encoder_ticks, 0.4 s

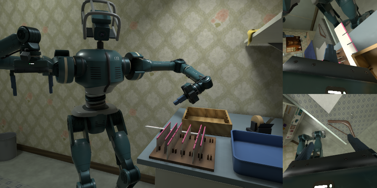R joints 159 86 -134 125 -72 107 -140, 307 -370 1049, 0 0 -100, 0 -100 0, 110. L joints 101 80 -116 94 -33 88 163, 343 324 941, -30 -78 -55, 19 51 -84, 0. Torso joints 357. Base. Camera 1161 -403 1180, -84 51 -18, 52 86 2
3853,3025,520,3467,1225,3270,453,110,3195,2961,723,3115,1669,3049,3900,0,357,0,0,2048

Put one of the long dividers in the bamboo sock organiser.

3853,3025,520,3467,1224,3270,452,110,3120,3166,684,3284,1835,2876,3861,0,357,0,0,2048
